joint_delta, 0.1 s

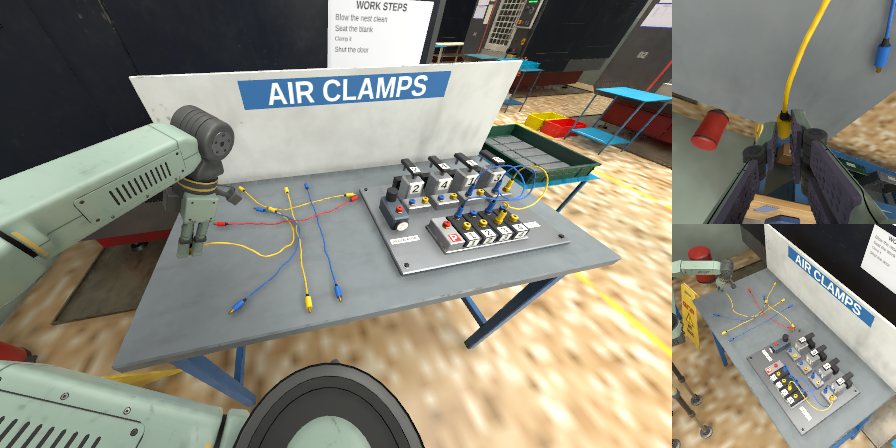R joints -85 113 80 111 83 112 31, 572 288 126, -20 42 -89, -83 -56 -8, 13. Torso joints 609. Base. Head -4 44. Camera 238 -5 493, 72 -5 -69, -7 -100 0

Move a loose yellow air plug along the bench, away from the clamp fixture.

R488489579449512491614487 T499 B500500500
